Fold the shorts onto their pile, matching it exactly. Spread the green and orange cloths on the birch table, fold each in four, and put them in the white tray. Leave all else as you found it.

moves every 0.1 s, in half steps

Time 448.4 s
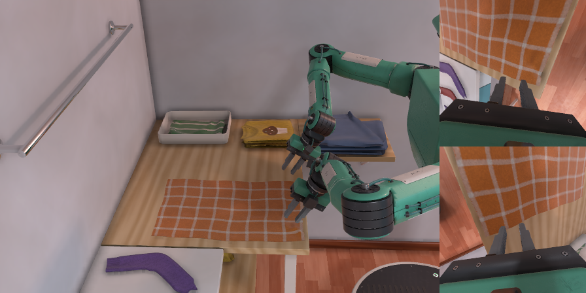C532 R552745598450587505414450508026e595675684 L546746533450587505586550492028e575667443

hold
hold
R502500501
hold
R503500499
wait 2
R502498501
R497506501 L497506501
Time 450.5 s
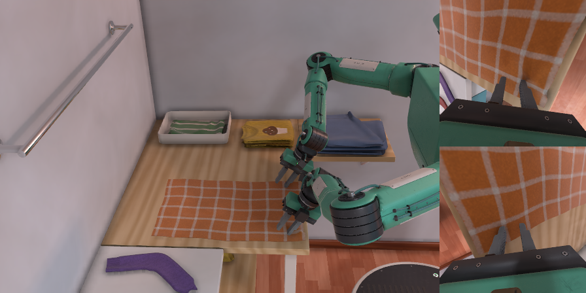C532 R547760599450586505414449508027e594683682 L542761536450586505586551492027e571676448

R524506498 L523506496
R526506499 L525506496
R526506499 L525506496
R524506498 L525506496
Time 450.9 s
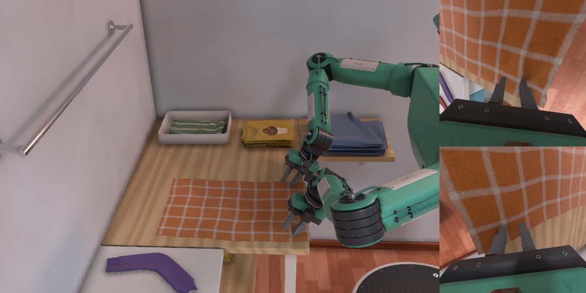C532 R551760599449586505414449508027e594683683 L546761535449586505586551492027e571676447

R523506500 L525506496
R524506498 L525506496
R524506498 L525506496
R522502499 L522502497
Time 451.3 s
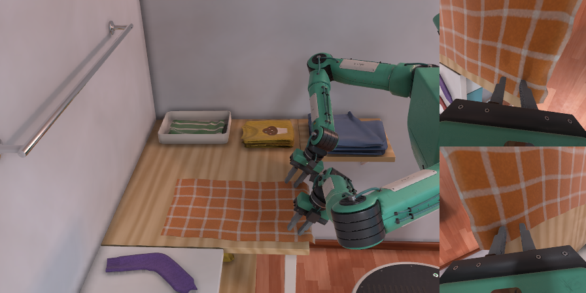C532 R555760599449586505414449508027e595684683 L550761535450586505586551492027e571677446

R515494499 L513494498e500492500
R506486500 L507486498e500482500
R504478499e498482499 L506480500e501484498
R511468500502500507508 L511468500500500506507
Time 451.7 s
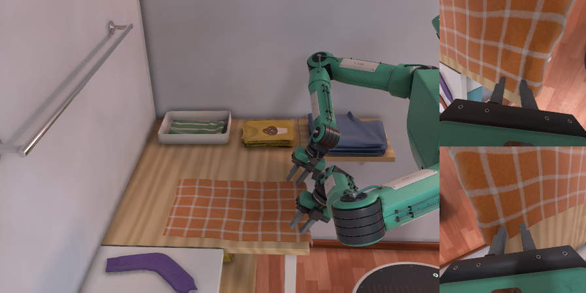C532 R556757599449586505414449508032e595683684 L551758535450586505586550492028e572675446

R520458499503500520500 L518456498501500522500
R523450500504500531508 L523448496503500533512
R525446501504500536500 L527446495504500536500
R522456499502500529500 L521458495503500527500
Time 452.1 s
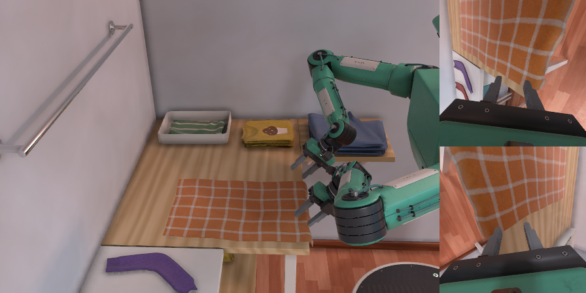C532 R561747599432573507427432507044e595681684 L556748534432573507573568493044e572674446

R511478498501500515500 L511478498502500513500
L502494501501500504500
hold
hold
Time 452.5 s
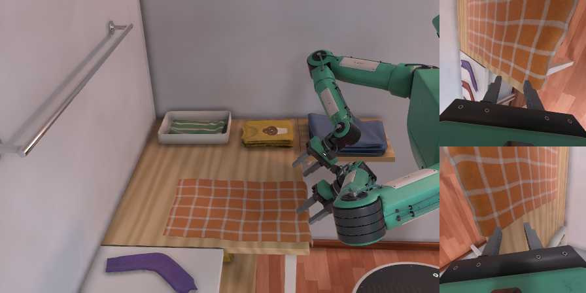C532 R562746598430571507430429507044e594681683 L556746534430571507571571493044e572674446

hold
hold
R502498501 L504500499
hold
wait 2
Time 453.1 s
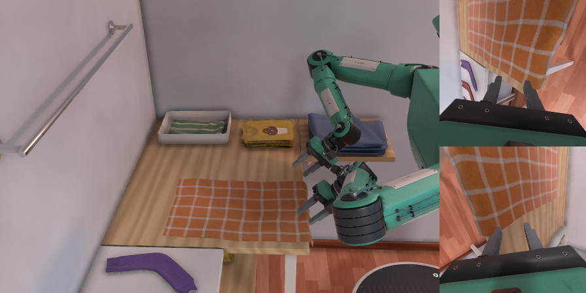C532 R562746598430571507430429507044e595681683 L557747534430571507571570493044e572674446

B497501500
B486504500
B472508501
B459513501
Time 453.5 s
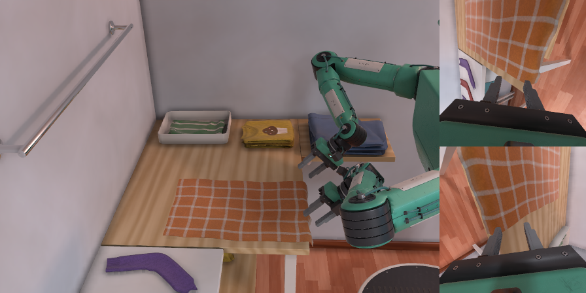C532 R569746596430571506429430507044e600681681 L564747531430571506571570493044e577674444

B450516502
B444517502
B444517502
B448516501
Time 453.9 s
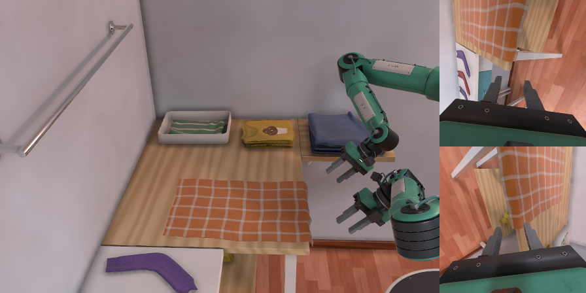C532 R592745585429571506430429506044e621681671 L587746520430571506571571494044e599674434

B456513501
B467510502
B481506501
hold
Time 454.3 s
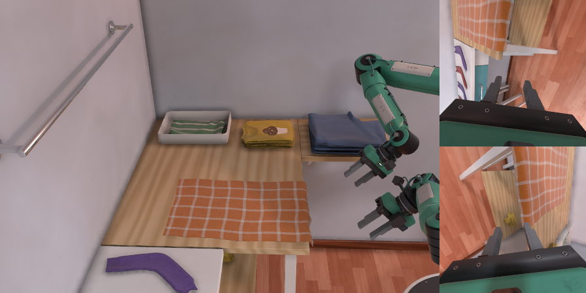C532 R603745580429571506430429506044e634681665 L599746515430571506571571494044e614675428

hold
hold
hold
hold
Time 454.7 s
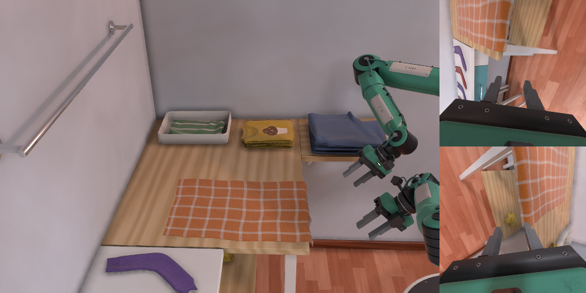C532 R602746580430571506430429506044e634681665 L598747515430571506571570494044e614675428

hold
hold
hold
R502494501 L502494501
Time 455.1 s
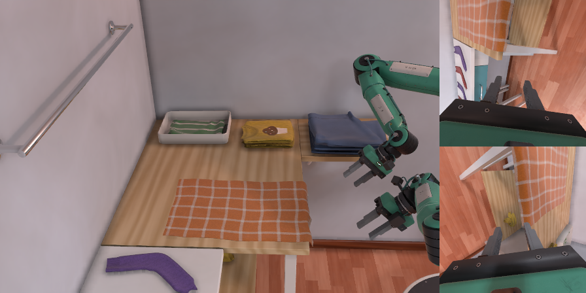C532 R602746580430571506430429506044e634681665 L598747515430571506571570494044e614674428

R503484499e500486500 L503484499e501486498
R503470499e500472500 L503470499e501470498
R503456499e500460500 L502456501e500460500
R502446501e501452503 L502446501e501454498
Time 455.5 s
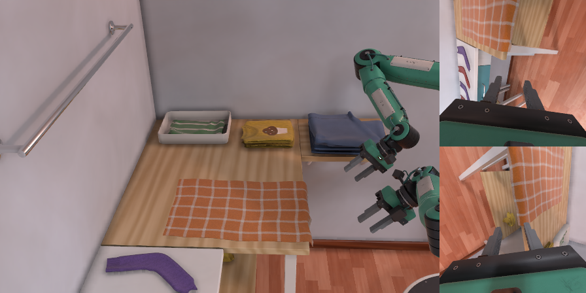C532 R603738580430571506430429506044e634676665 L598739515430571506571570494044e614669428

R502442501e501448503 L502444501e501448498
R502452501e502456501 L503452499e500454500
R502456501e500456500 L502454501e500456500
R502460501e500460500 L502460501e498460499
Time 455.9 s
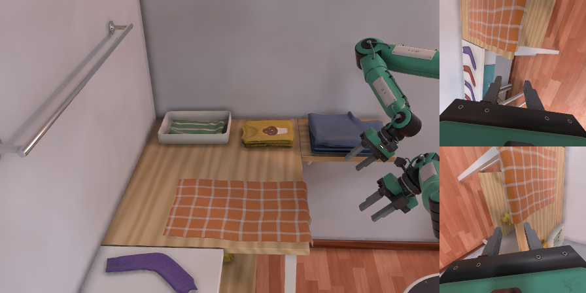C532 R602728580429571506430429506044e635666665 L598729515430571506571570494044e614659428

R503456499e500458500 L502456501e500458500
R502456501e500458500 L503456499e501458498
R502456501e500458500 L503456499e501458498
R503458499e500460500 L502458501e500460500
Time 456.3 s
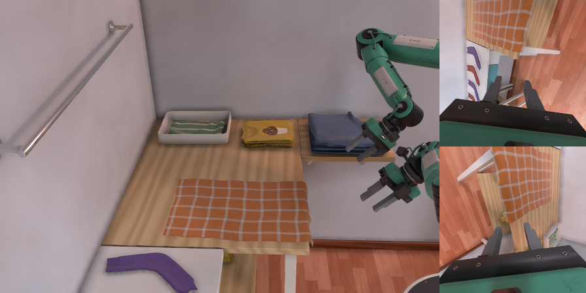C532 R603719580430571506430429506044e635657665 L598720515430571506571570494044e614650427

R503464499e500466500 L502464501e500466500
R502478501e500474500 L502478501e497474503
hold
hold
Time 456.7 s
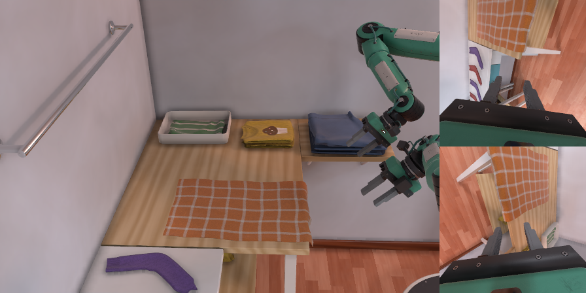C532 R603716580430571506430429506044e635651665 L598717515430571506571570494044e614644428

R503500499
hold
hold
R490526516502500513503 L491526514502500513503
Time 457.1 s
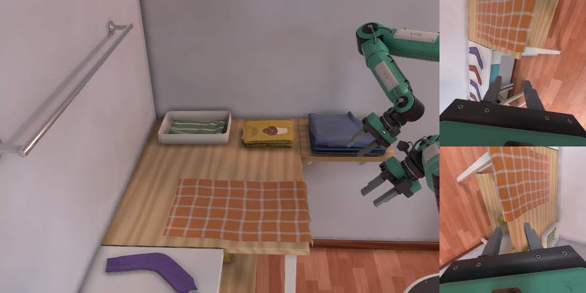C532 R602716580429570506430428506044e634651665 L598717515429570506570571494044e614644428

R479554533503500527505 L476554530503500527505
R476570542503502533500 L471570538504500531500
R476570542503502533508e517558511 L473568539503500533503e475576568
R479568539503500533500e516554508 L476568536503500533500e482574568
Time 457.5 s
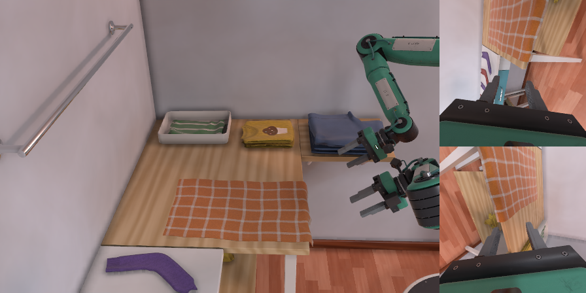C532 R597731589415552508448414505052e638663668 L592732523415552508552585496052e608659440

R480566537503500533503e524564511 L477568534503502533503e495588554
R480566537504500531500e534574512 L477568534503502533500e512608532
R478566537504500531500e541582511 L478566532503500533500e525618524
R477558523502500530500 L475558521504500531500e535606510
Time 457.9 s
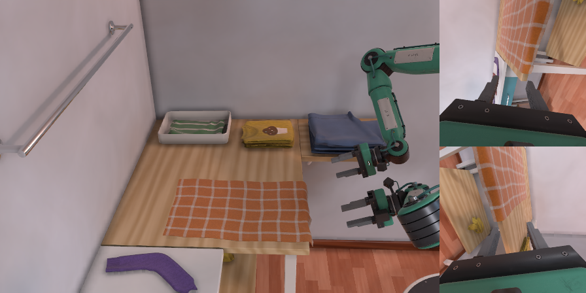C532 R592745596405531509469405503055e644678670 L586746530405531509531595497055e610680448

R475550510502500529500 L473552509502500529500e539590499
R474546501502500529500e513566477 L472548501502500529500e536574500
R474546501503500527500e519572477 L473548499503502527500e535568504
R475546504503500527500 L474548501503502527500e529558515
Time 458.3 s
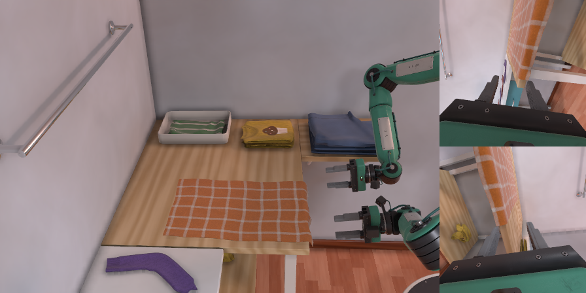C532 R586755597401511509489401501055e647691666 L580756531401511510511599499055e617697449

R473544503503500527500 L474546501503500527500e522550527
R474548501503500527500 L472546501502500529500e530556528
R477544500503500527500 L477544500503500527500e533556525
R487524500 L487528500e522534516
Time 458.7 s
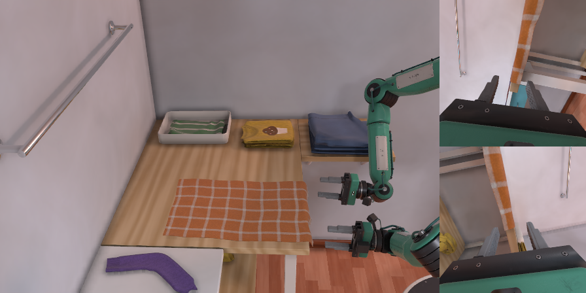C532 R580765598401492509508400499055e647702656 L575766532401492510492600501055e624709455

R498506499501500504500 L496508499501500504500
R502498501
hold
hold
hold
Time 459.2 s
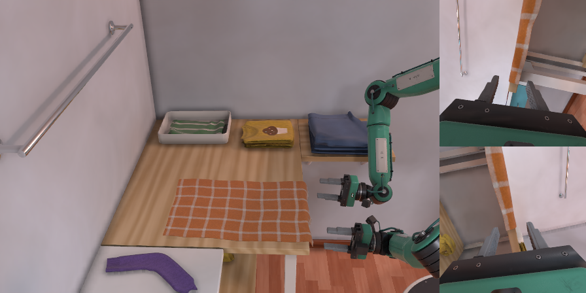C532 R580766598401491509509400499055e647703655 L574766532401491510491600501055e624710455

hold
R500496500 L501498498
hold
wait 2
R487500500500500511497 L487500500500500511497
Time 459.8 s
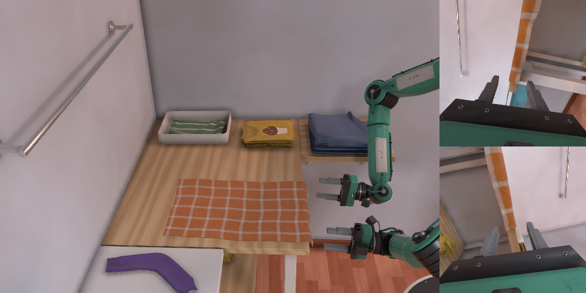C532 R580765598401491509509400499055e647703655 L574766531401491510491600501055e624710455

R475502499501500520494 L475502499501500520494
R468504499502500524500e503534467 L468504501502500524500
R470500500503500522500e510536472 L470502500503500522500
R480498503502500513500e509524482 L478498501502500513500
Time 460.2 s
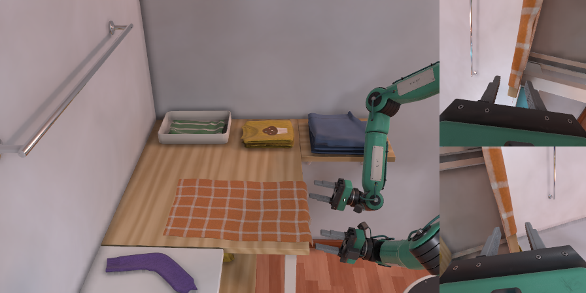C532 R574766598403476509524403498049e647709650 L568767532403476509476597502049e625713461

R487494502502500507500 L487494500502500507500
R491494501 L491494501
R489494500 L489494500
R489494500 L489494500
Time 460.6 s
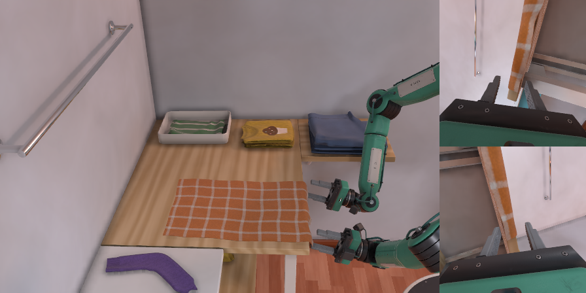C532 R571765598404473509527404497049e647709648 L565767532404473509473596503049e625713463

R491492501499500502500 L490494498499500502500
R496490501 L496490501
R500488500 L500486500
R503488499 L503486499
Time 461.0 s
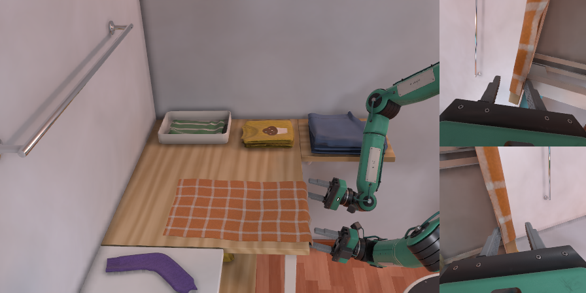C532 R569764598404472509528404498049e647709649 L564765532404472509472596502049e625712463

R503486499 L503488499
R503486499 L503488499
R502488501 L504488499
R504490499 L506490500501500498500
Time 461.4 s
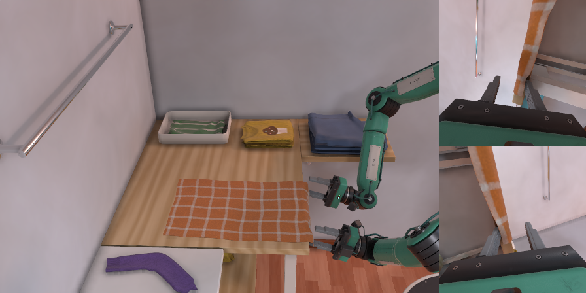C532 R569762599404473509527404497049e647708650 L564763532404472509472596503049e624711461

R507490498501500498497 L507492498
R510492497499500496497 L509492499499500497500
R509492499 L511492498499500497497
R511492500499500497500 L510492497
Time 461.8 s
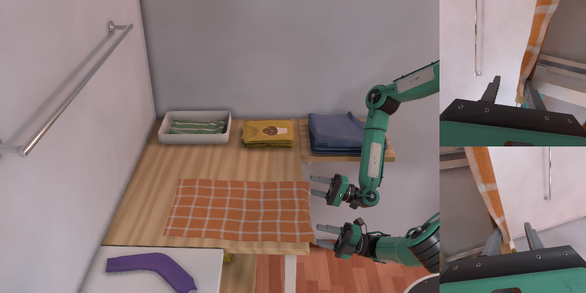C532 R571760598404475509525403498046e647706652 L565761532404474509474597502046e624710460

R509492499 L507494498501500498500
R507496498501500498500 L504496499
L504496499
Le494496504
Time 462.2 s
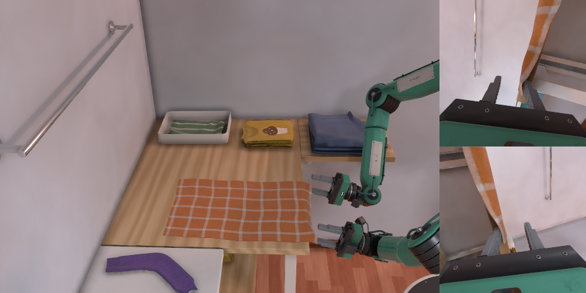C532 R572760598403476509524403498046e648706653 L566761532404475509475597502046e624710459

hold
hold
hold
hold
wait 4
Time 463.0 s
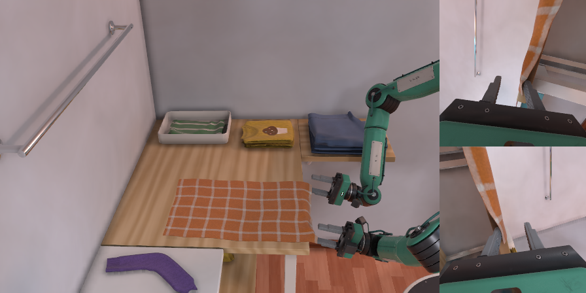C532 R572760598403476509524403498046e648706653 L566761532404475509475597502046e623709459

R498496499499500496497 L498498499499500496497
R494496500499500491496 L494496500499500491500
R489494500500500489500 L492494499500500489500
R491496501500500489500e490484505 L492496499500500487497
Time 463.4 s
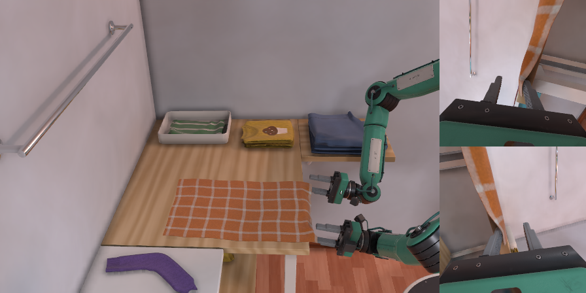C532 R570759598402482509518402498042e647704655 L565760532402481509482598502040e622708458

R491494501500500489500 L492494499498500489500
R492496499497500490488 L492496497498500489490
R494500500499500491500 L494500498499500491500
R498504499500500494490 L498506499500500494490
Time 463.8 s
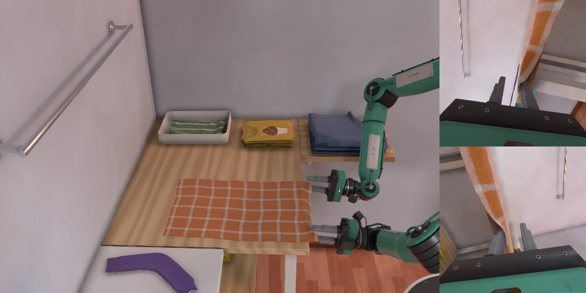C532 R568759598401489509511401499021e646702656 L563760532401489509489599501021e621706455

R500506500500500494500 L500508500499500496500
R500508500498500493490 L500508500500500494490
R500508500 L500508500500500494500
R500508500499500496490 L500508500500502494490
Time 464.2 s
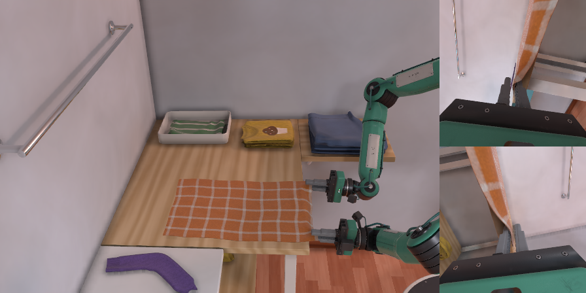C532 R568762599401493510507400499002e646701656 L563763532401493509493600501002e621706455

R501508498500500494500 L501508498498502495500
R501506498500500494500 L501506498498500495500
hold
R502500501
L502500501
